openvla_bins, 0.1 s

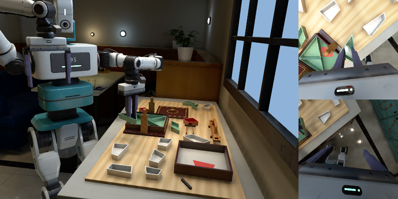R -380 -68 902, -4 96 28, -78 15 -61, 128. L -86 83 1133, -3 96 27, -71 17 -69, 25. Base. Camera 519, 4 -96 -27

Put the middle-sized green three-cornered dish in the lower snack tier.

128 128 128 128 128 128 255 129 120 130 127 157 137 67 128 128 128
